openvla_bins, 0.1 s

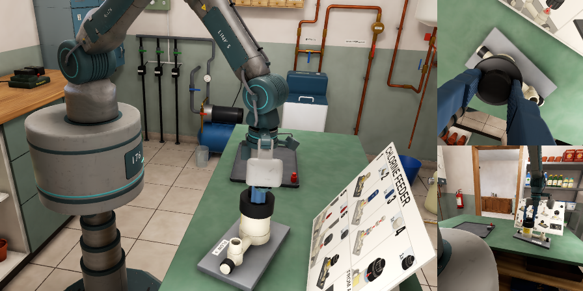R 93 119 832, -2 92 40, -7 40 -92, 45. Camera 1386, 3 -92 -40

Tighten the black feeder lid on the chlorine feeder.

128 128 128 128 131 129 111
